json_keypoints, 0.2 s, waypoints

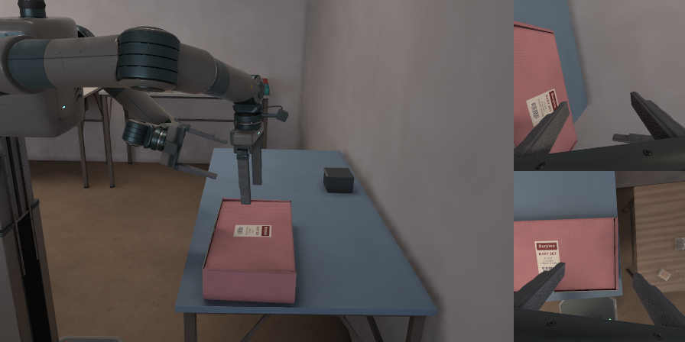R 633 -173 302, 7 0 -100, -23 -97 -2, 116. L 532 53 308, 96 -6 -28, 28 -1 96, 106. Base. Camera 620 -1260 752, 2 94 -34, 100 -1 3
{"right": {"points": [625.2, -173.1, 421.9, 649.3, -106.5, 303.5, 617.5, -239.0, 300.9]}, "left": {"points": [417.0, 60.6, 341.0, 549.5, 52.6, 368.5, 514.6, 53.9, 247.1]}, "base": [0.0, 0.0, 0.000]}

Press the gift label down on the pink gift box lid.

{"right": {"points": [631.0, -217.0, 429.7, 660.3, -149.7, 311.5, 621.0, -284.9, 308.7]}, "left": {"points": [416.7, 68.3, 341.1, 549.9, 60.1, 371.0, 513.7, 62.2, 244.9]}}
